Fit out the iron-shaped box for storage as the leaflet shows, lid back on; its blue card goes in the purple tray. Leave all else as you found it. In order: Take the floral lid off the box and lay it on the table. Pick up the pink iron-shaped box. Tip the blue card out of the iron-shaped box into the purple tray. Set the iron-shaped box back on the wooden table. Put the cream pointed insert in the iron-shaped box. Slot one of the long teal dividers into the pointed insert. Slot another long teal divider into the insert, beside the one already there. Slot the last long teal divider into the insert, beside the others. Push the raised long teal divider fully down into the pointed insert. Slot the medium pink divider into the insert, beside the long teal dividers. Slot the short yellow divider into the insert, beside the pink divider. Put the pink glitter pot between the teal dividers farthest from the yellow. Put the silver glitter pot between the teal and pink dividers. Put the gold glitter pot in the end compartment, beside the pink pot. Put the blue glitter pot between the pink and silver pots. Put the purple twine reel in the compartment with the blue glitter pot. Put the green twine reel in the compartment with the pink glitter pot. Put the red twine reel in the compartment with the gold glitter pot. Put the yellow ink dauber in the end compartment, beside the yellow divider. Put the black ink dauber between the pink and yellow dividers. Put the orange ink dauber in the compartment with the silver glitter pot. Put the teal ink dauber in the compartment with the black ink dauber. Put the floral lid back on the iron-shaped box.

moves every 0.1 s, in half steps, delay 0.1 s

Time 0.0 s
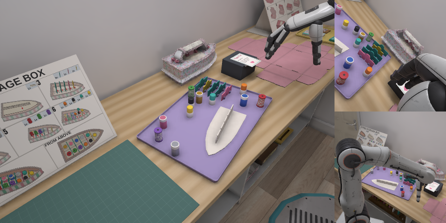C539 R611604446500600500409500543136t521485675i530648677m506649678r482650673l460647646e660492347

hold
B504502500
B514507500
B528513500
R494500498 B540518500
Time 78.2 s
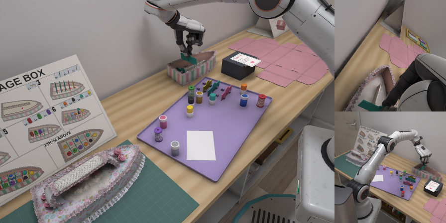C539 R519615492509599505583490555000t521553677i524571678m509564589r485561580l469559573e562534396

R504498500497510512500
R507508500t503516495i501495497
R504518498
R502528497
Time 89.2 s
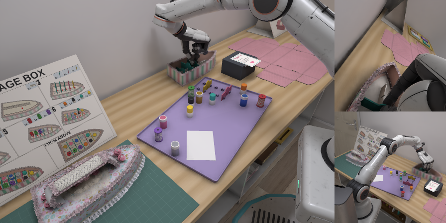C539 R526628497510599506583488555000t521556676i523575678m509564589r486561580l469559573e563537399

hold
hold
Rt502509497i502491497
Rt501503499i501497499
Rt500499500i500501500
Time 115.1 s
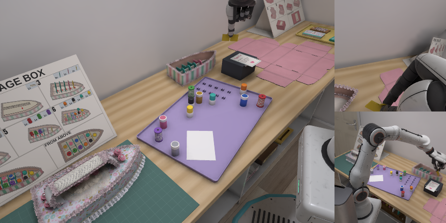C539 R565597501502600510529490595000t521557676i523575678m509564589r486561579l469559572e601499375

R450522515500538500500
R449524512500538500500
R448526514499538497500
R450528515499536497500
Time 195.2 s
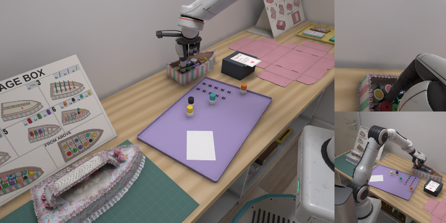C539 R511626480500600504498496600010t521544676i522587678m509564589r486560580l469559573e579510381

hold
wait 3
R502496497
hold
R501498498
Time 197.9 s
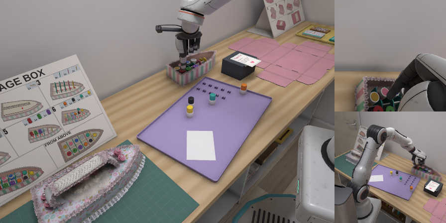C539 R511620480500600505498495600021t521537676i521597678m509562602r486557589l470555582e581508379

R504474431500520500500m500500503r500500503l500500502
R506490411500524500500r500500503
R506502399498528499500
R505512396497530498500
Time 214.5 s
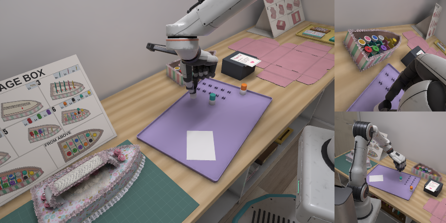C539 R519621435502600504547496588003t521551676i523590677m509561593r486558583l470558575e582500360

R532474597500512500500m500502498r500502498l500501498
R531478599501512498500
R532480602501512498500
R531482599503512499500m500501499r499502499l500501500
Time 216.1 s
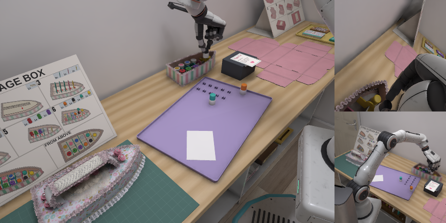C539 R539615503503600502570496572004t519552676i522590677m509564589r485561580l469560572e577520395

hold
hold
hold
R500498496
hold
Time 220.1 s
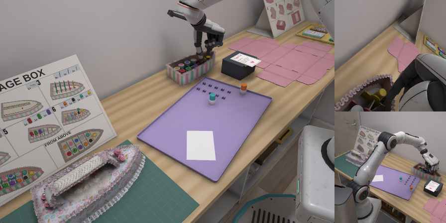C539 R538622501502600503570496571015t521541676i521593678m509562605r486557594l469556584e576521395

hold
R508480498500496500500t501496500i500504500
R519462500500490500500
R536448504500480500500
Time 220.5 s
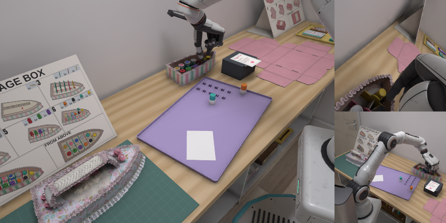C539 R538621501503600503569496572016t521540676i522594678m509562605r486557594l470555584e577521395

R550450504500470500500
R561444506500466500500
R565440506500464500500
R565440506500462500500
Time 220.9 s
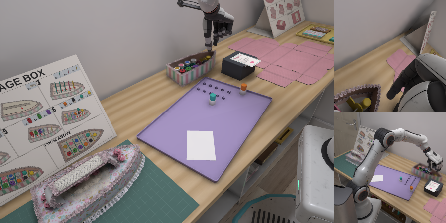C539 R548610503503600503553496585021t522537676i522597678m509562605r486557594l470555584e587510389

R565442506502462501500
R563446503501462503500
R558452495499464502500
R552462486500464500500
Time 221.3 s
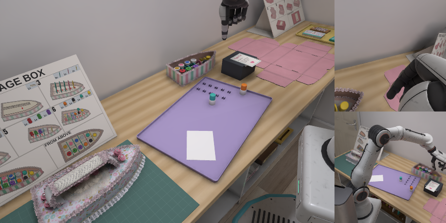C539 R562598504501600503526496596021t522537676i522597678m509562605r486557594l470555584e599502380

R544474476500462500500
R539488466500462500500
R534498455502464501500
R525512443499464502500
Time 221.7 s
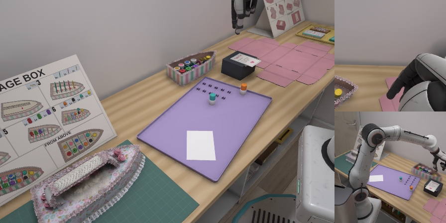C539 R572593500501600503497497600021t522537676i522597678m509562605r486557594l470555584e608497371

R517524433499464502500
R507538426499466502500
R501546417499468502500
R494554410497470501500
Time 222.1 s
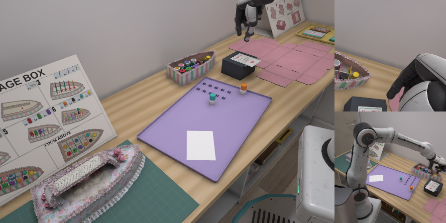C539 R575597486499600504470496595021t522537676i522597678m509562605r486557594l470555584e612494361

R489560407497470501500
R486564408497470501500
R486564408496470502500
R487562410496472502500
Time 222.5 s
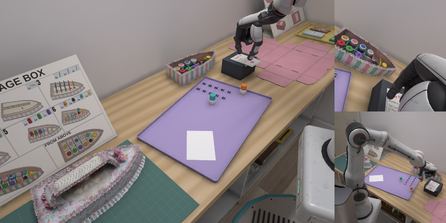C539 R574610467499600505449495586021t522537676i522597678m509562605r486557594l470555584e615492352

R487558418496474502500
R489546433496478502500
R491532451496484502500
R494518472497492501500
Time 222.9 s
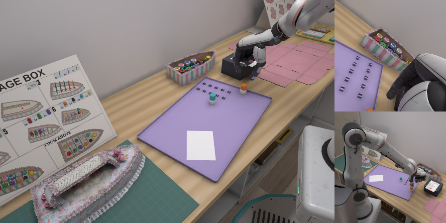C539 R572622450498600504434496575021t522537676i522597678m509562605r486557594l470555584e615492349

R496508488
R498502496
hold
hold
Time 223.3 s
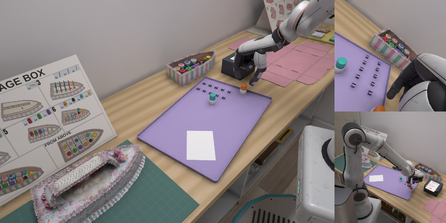C539 R571624446498600503432496573021t522537676i522597678m509562605r486557594l470555584e615492349

hold
hold
R499500502
hold
hold
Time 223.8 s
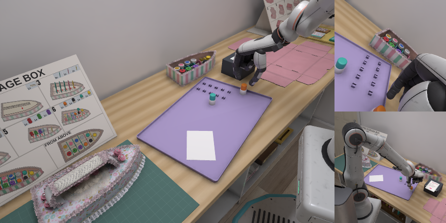C539 R571624447498600503432497573021t522537676i522597678m509562605r486557594l470555584e615492349

hold
R499510497
R499522497502498501500
R501526498
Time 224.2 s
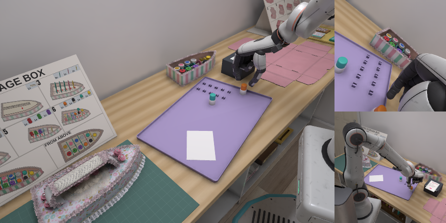C539 R571626446498600503431496573021t522537676i522597678m509562605r486557594l470555584e615492350

R501522498
R501512498
hold
hold
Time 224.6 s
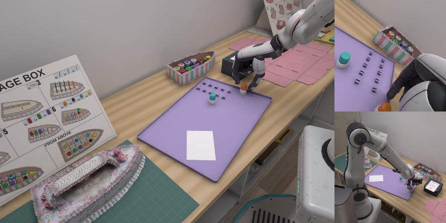C539 R571630446497600503431496572021t522537676i522597678m509562605r486557594l470555584e614492354

Rt500502500i500499500
Rt500508500i500493500
Rt500511500i500490500
Ri500489500
Rt500501500i500498500r500500499
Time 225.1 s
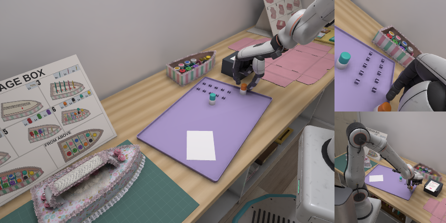C539 R571630446497600503431496572012t522543676i522591678m509562605r486557594l470555584e614492354

Ri499500500r501500500
Rt500502499i500497499m500500499r500500499
Rt500507498i501493498m500500496r500500496l500501497
R500496500t501509498i502491498m500499495l501500496
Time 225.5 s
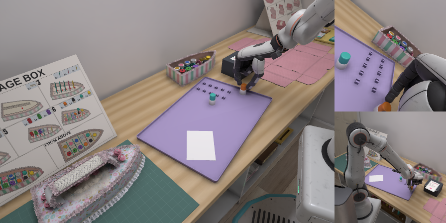C539 R571630446497600503431496572007t522546676i522587678m509562605r486557593l470555584e614492354

R499482502499498502500i501492498m500500495r500500496l501501496
R493464507500496500500m500500495r500500496l501501496
R478454526500486500500t501508498i501492498m500500496r500500496
R462452547500476500500t501509498m500500496r500501496l500501497
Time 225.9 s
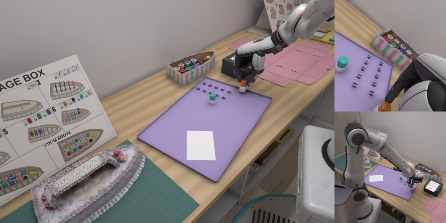C539 R570625448497600503429495570006t522547676i522585678m509562598r486557588l470557579e615492352

R455464559498468499500m500500496r500501496l500501497
R449472564498464499500
R446478568499464502500m500500496r499501496l500501497
R446480568501464503500m500500496l500501497
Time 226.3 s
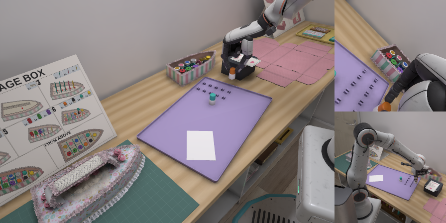C539 R559617461497600502414497551005t522547676i523585678m509562594r486558583l470558575e612494362

R446482568501464503500
R445480567502464501500m500501497r500502498l500501499
R446482565502466501500
R446482565501466503500
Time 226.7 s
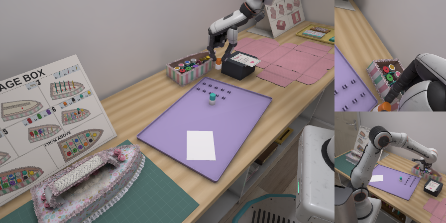C539 R547613475497600501403497525006t522547676i523585678m509563590r486559580l469559573e607501381

R446482568501464503500
R448486566501466503500
R452496559501468503500
R456506553501472503500
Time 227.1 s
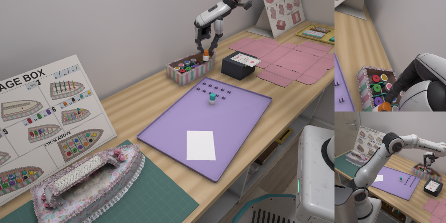C539 R536610490497600499400497498006t522547676i523585678m509564589r486560580l469560572e600514399

R473520535502482501500
R486526517502490501500
R495516504
hold
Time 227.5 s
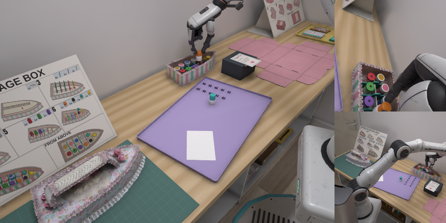C539 R530615497497600499401497485006t522547676i523585678m509564589r486560580l469560572e595528411

hold
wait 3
R502496497
hold
hold
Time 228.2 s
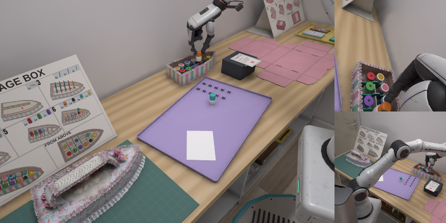C539 R530615497496600499401496486006t522547676i523585678m509564589r486560580l469560572e595528411

hold
R503500495
R504506493
R504516493
R502524497
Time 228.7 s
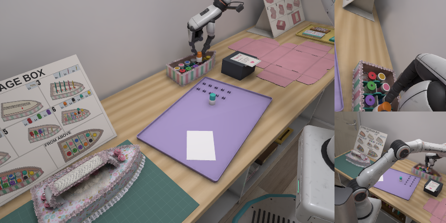C539 R531616496496600499401496486006t522547676i523585678m509564589r486560580l469560572e595528411

R501532498
R501536498
R502530497
R502518497
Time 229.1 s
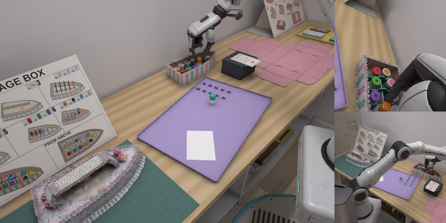C539 R531624496496600499401496486006t522547676i523585678m509564589r486560580l469560572e595530413

R502508497
hold
R501498498
hold
Rt501506498i500494498r500501499
Rt500502499i500498499
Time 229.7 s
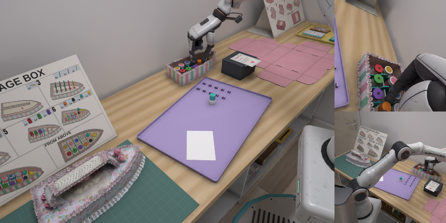C539 R531626496496600499401496486006t522547676i523585678m509564589r486560580l469560572e595530413

Rt500499500i500501500r500499500
Rt500499500i500501500r500499500
Rt500498500i500502500
Rt500498500i500502500
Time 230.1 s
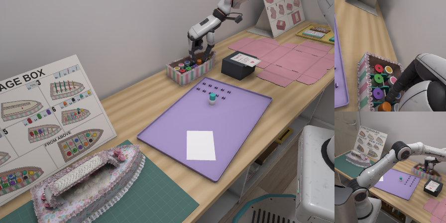C539 R531626496496600499401496486008t522545676i522587678m509564589r486560580l469560572e595530413

Rt500498500i500502500
Ri499502500m500500503r500499502l500499502
R499494497i499502500m500498510r500498509l501497507
R499480497m500500508l501498505
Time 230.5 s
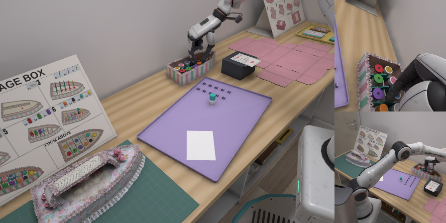C539 R531626496496600499401496486011t521543676i522589678m509563590r486559580l469559573e595530413

R501468498m499500505r500499505l502496505
R502474497t500499501m499498505r500500503l501498504
Rm500498506r500500503l501498504
hold
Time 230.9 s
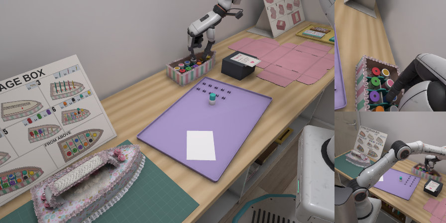C539 R531622496496600499401496486012t521543676i522591678m509562598r486557588l470555580e595529412

Rm500501503r500500503l500500502
R499494497t500498500i500502500m499501502r500500503l500501502
R502480494t500494500i500505500m499501502
R501466487i500505500
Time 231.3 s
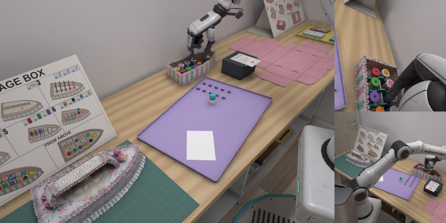C539 R531622496496600499401496486013t521542677i522591678m509561604r486557593l470555583e595529412

R504464460502498501500
R507476433m500500501
R509490413500496500500
R508504403498496499500
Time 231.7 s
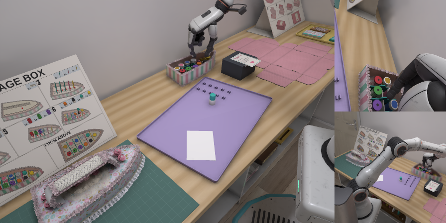C539 R532616489496600500401496485021t521537677i522596678m509562605r486557594l470555584e597520405

R509514398498496499500
R509514401498496499500
R510516399498494499500
R509516398
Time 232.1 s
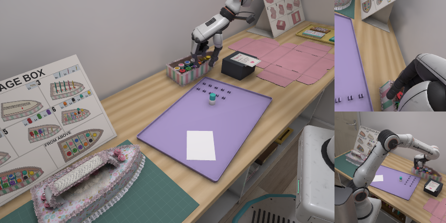C539 R533618468496600501402496482021t521536677i522596678m509562606r486557594l470555584e599508392

R509516398497496501500
R509514401497494501500
R508514410
R507512419497496498500
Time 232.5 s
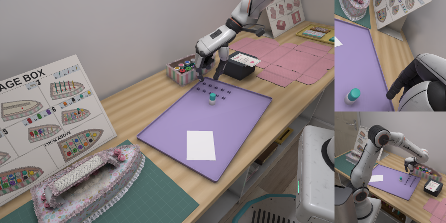C539 R535622446496600500402496479021t521536677i522596678m509562606r486557594l470555584e602501379

R506508439
R504506460498498499500
R504504479
hold
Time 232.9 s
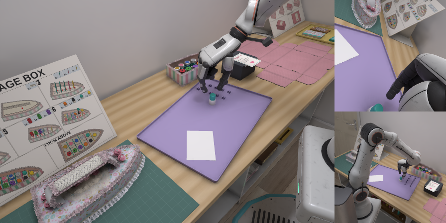C539 R537624432497600500403497477021t521536677i522596678m509562606r486557594l470555584e604497371

hold
R500498500
R500500500
R500510500
